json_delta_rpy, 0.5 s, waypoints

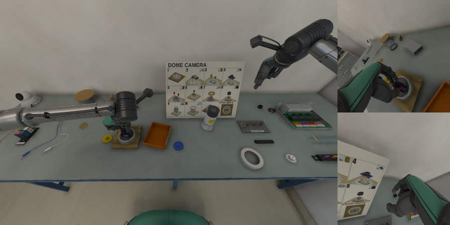R 632 -387 903, 1 0 -100, 87 -49 1, 20, tips 14 23 125, 15 70 126, 6 44 74, -10 41 66, -21 39 59. L 476 185 782, 0 0 -100, -56 -83 0, 20, tips 15 -30 124, 23 -65 125, 6 -65 125, -10 -41 66, -22 -39 59. Base. Head 0 32. Camera 202 0 1178, 68 0 -74, 0 -100 0

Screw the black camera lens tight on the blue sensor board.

{"right": {"position": {"x": -0.1, "y": -0.1, "z": -0.2}, "thumb": {"thumb_x": 0.1, "thumb_y": -0.2, "thumb_z": 0.0}, "index": {"index_x": -0.1, "index_y": 0.0, "index_z": 0.1}, "middle": {"middle_x": -0.1, "middle_y": -0.2, "middle_z": -0.8}, "ring": {"ring_x": 0.0, "ring_y": 0.0, "ring_z": 0.1}, "little": {"little_x": -0.6, "little_y": 0.0, "little_z": -0.6}}, "left": {"position": {"x": -0.3, "y": 3.9, "z": -1.0}, "rotation": {"roll": -0.2, "pitch": -0.4, "yaw": -12.7}, "grip": 0.10, "thumb": {"thumb_x": 0.1, "thumb_y": -5.1, "thumb_z": 0.0}, "index": {"index_x": 0.0, "index_y": 4.0, "index_z": 0.0}, "middle": {"middle_x": 0.0, "middle_y": 6.9, "middle_z": 0.1}, "ring": {"ring_x": -0.1, "ring_y": -0.5, "ring_z": -0.6}, "little": {"little_x": 0.2, "little_y": 0.0, "little_z": 0.1}}, "base": {"forward": 0.0, "left": -0.1, "turn_left": 0.0}}
